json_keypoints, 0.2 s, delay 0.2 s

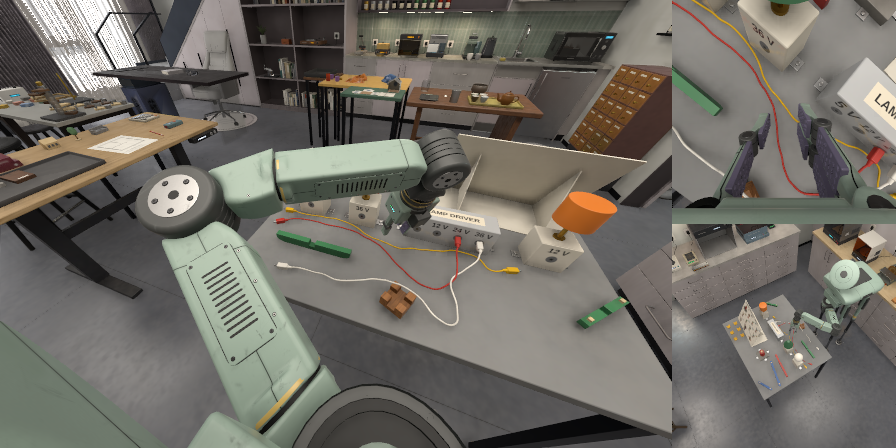R 671 71 98, 34 21 -92, 69 -71 10, 35. Base. Camera 232 34 483, 67 31 -67, 41 -91 0
{"arm": {"points": [629.9, 46.7, 208.3, 651.4, 91.1, 95.4, 689.8, 51.7, 100.8]}, "base": [0.0, 0.0, 0.000]}

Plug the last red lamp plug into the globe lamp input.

{"arm": {"points": [634.5, 118.8, 210.9, 636.9, 165.5, 97.1, 685.5, 141.0, 101.2]}}
